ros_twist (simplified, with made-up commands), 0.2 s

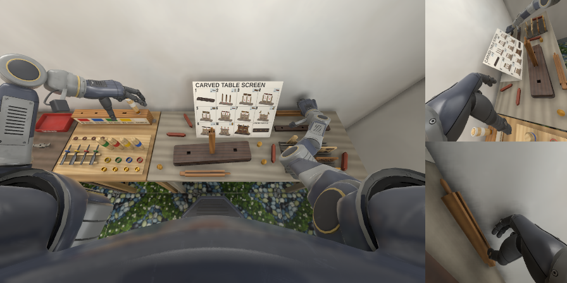R 663 -535 53, 44 -43 -79, 90 22 38, 33, tips 15 23 124, 24 71 125, 6 72 125, -10 41 66, -21 39 59. L 443 308 309, 5 -7 -100, -56 83 -9, 96, tips 15 12 123, 23 -106 124, 6 -106 125, -10 -40 66, -21 -39 59. Base. Head 0 62. Camera 98 0 714, 47 0 -88, 0 -100 0

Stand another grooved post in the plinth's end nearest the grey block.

right_twist: {linear: {x: -0.005, y: -0.001, z: -0.068}, angular: {x: 0.02, y: 0.00, z: -0.01}}
right_gripper: {position: 0.034}
right_thumb: {thumb_x: 0.000, thumb_y: 0.000, thumb_z: 0.000}
right_index: {index_x: 0.000, index_y: 0.000, index_z: 0.000}
right_middle: {middle_x: 0.000, middle_y: 0.000, middle_z: 0.000}
right_ring: {ring_x: 0.000, ring_y: 0.000, ring_z: 0.000}
right_little: {little_x: 0.000, little_y: 0.000, little_z: 0.000}
left_twist: {linear: {x: -0.002, y: 0.000, z: 0.001}, angular: {x: 0.00, y: 0.00, z: 0.00}}
left_gripper: {position: 0.096}
left_thumb: {thumb_x: 0.000, thumb_y: 0.000, thumb_z: 0.000}
left_index: {index_x: 0.000, index_y: 0.000, index_z: 0.000}
left_middle: {middle_x: 0.000, middle_y: 0.000, middle_z: 0.000}
left_ring: {ring_x: 0.000, ring_y: 0.000, ring_z: 0.000}
left_little: {little_x: 0.000, little_y: 0.000, little_z: 0.000}
cmd_vel: {linear: {x: 0.000, y: 0.000}, angular: {z: 0.00}}
head: {pan: 0.00, tilt: 0.00}
